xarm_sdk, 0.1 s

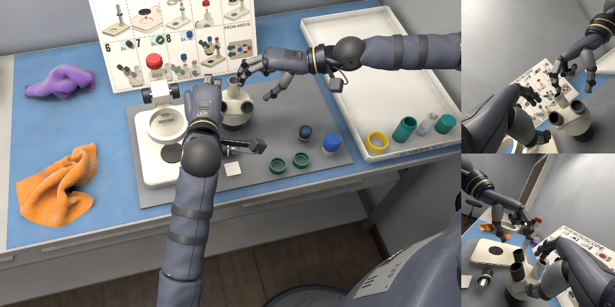R 585 -154 957, 27 48 -83, 69 50 52, 58, tips 15 10 125, 24 83 125, 7 83 125, -10 40 66, -21 39 60. L 597 -41 971, 42 -39 -82, -66 49 -57, 58, tips 15 -11 124, 24 -83 125, 7 -83 125, -10 -40 66, -21 -39 59. Base. Camera 158 287 1671, 39 -34 -86, -63 -78 2
right.set_servo_cartesian([585.3, -153.6, 956.6, 148.0, -11.4, 132.8])
right.set_gripper_position(511)
right.move_thumb(14.8, 10.4, 124.7)
right.move_index(23.8, 82.8, 125.2)
right.move_middle(6.6, 83.4, 124.8)
right.move_ring(-9.6, 40.0, 65.9)
right.move_little(-21.0, 38.7, 59.9)
left.set_servo_cartesian([596.7, -41.2, 971.4, -145.1, -3.0, -128.3])
left.set_gripper_position(510)
left.move_thumb(14.7, -10.6, 124.4)
left.move_index(23.9, -83.3, 125.3)
left.move_middle(6.8, -83.1, 125.3)
left.move_ring(-9.8, -40.4, 65.6)
left.move_little(-21.5, -39.1, 59.5)
base.move(0.0, 0.0, 0.0)

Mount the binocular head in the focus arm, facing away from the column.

right.set_servo_cartesian([580.2, -153.1, 953.9, 146.0, -13.6, 129.7])
right.set_gripper_position(510)
right.move_thumb(14.8, 10.6, 124.7)
right.move_index(23.8, 83.0, 125.2)
right.move_ring(-9.7, 39.9, 65.7)
right.move_little(-20.8, 38.6, 60.0)
left.set_servo_cartesian([597.3, -52.0, 957.4, -144.3, -1.4, -128.8])
left.set_gripper_position(511)
left.move_thumb(14.8, -10.5, 124.4)
left.move_index(23.8, -83.5, 125.3)
left.move_middle(6.8, -82.4, 125.4)
left.move_ring(-10.1, -40.5, 65.9)
left.move_little(-21.4, -38.9, 60.0)
